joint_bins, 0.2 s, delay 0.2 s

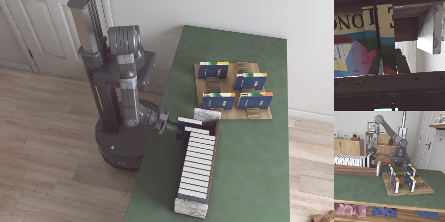R joints 71 59 95 99 67 -153, 410 -374 114, 96 1 -28, -1 100 0, 24. Torso joints 504. Base. Camera 531 -1148 1281, -14 59 -80, 97 23 0

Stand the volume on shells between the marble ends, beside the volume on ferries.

126 133 122 131 127 128 0 128 128 128 128
